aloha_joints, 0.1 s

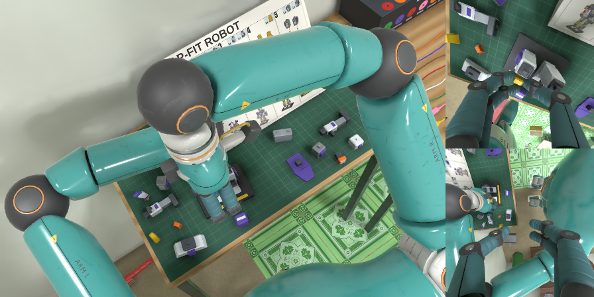R joints 159 33 -59 85 -47 112 95, 283 64 379, -3 0 -100, -99 -15 3, 32, tips 0 -26 146, 12 24 146, -12 24 147. L joints 133 53 -87 113 -71 86 27, 417 59 86, -5 8 -100, 50 -86 -10, 6, tips 0 12 145, 12 -15 147, -12 -6 144. Torso joints 352. Base. Camera 64 62 898, 48 -6 -88, -34 -93 -12
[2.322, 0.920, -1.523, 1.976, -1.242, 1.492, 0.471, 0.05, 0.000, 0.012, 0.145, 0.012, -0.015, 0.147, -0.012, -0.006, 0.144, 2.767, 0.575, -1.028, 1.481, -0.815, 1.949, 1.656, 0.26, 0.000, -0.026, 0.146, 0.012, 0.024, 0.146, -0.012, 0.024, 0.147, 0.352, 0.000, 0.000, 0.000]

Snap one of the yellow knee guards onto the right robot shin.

[2.306, 0.916, -1.531, 1.979, -1.258, 1.480, 0.472, 0.00, 0.000, -0.008, 0.135, 0.012, 0.008, 0.137, -0.012, 0.004, 0.139, 2.766, 0.575, -1.028, 1.478, -0.816, 1.950, 1.653, 0.26, 0.000, -0.025, 0.145, 0.012, 0.023, 0.146, -0.012, 0.024, 0.146, 0.352, 0.000, 0.000, 0.000]
